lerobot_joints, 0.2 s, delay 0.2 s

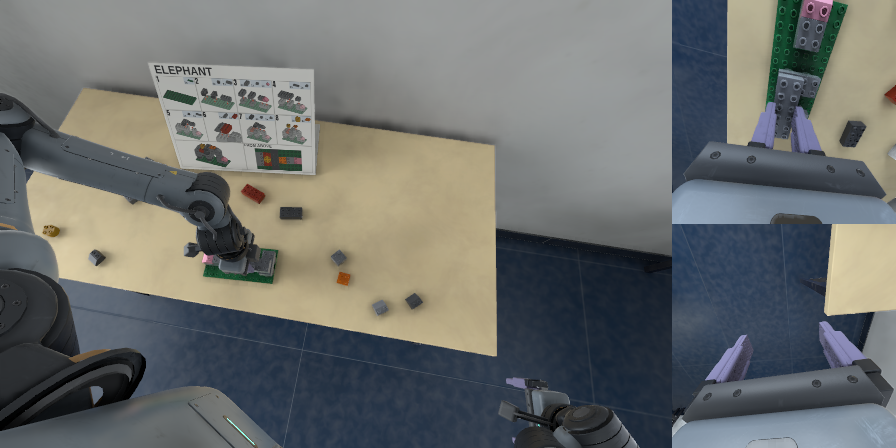R joints -15 5 7 122 20 -109 32, 329 -330 137, 0 0 -100, 84 54 0, 94. L joints 53 74 -101 127 -54 -34 73, 232 325 92, 0 0 -100, 86 51 0, 25. Torso joints 515. Base. Camera 205 34 862, 29 22 -93, 60 -80 0
{"right_j1.pos": -14.7, "right_j2.pos": 4.6, "right_j3.pos": 7.2, "right_j4.pos": 122.0, "right_j5.pos": 20.3, "right_j6.pos": -108.9, "right_j7.pos": 32.1, "right_grip.pos": 100, "left_j1.pos": 53.5, "left_j2.pos": 73.8, "left_j3.pos": -101.5, "left_j4.pos": 126.5, "left_j5.pos": -54.4, "left_j6.pos": -34.3, "left_j7.pos": 73.4, "left_grip.pos": 26, "t1.pos": 515.1, "forward.pos": 0.0, "left.pos": 0.0, "turn_left.pos": 0.0}

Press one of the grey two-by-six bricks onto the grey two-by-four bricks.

{"right_j1.pos": -14.7, "right_j2.pos": 4.6, "right_j3.pos": 7.2, "right_j4.pos": 122.0, "right_j5.pos": 20.3, "right_j6.pos": -108.9, "right_j7.pos": 32.1, "right_grip.pos": 100, "left_j1.pos": 53.0, "left_j2.pos": 73.2, "left_j3.pos": -101.6, "left_j4.pos": 125.7, "left_j5.pos": -53.7, "left_j6.pos": -34.5, "left_j7.pos": 73.3, "left_grip.pos": 1, "t1.pos": 515.2, "forward.pos": -0.1, "left.pos": 0.0, "turn_left.pos": 0.0}
